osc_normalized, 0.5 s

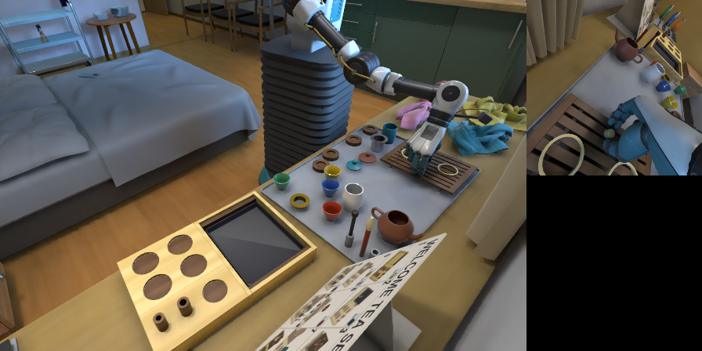R 620 -325 43, 3 15 -99, -15 -98 -16, 24, tips 15 28 125, 24 67 126, 7 67 125, -10 40 66, -21 39 60. Base. Camera 734 -1187 631, -52 57 -63, 76 65 -4

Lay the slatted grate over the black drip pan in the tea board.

[0.001, 0.010, -0.032, 0.003, 0.011, 0.009, 0.49, 0.000, 0.000, 0.000, 0.000, 0.000, 0.000, 0.000, 0.000, 0.000, 0.000, 0.000, 0.000, 0.000, 0.000, 0.000, 0.000, 0.000, 0.000]
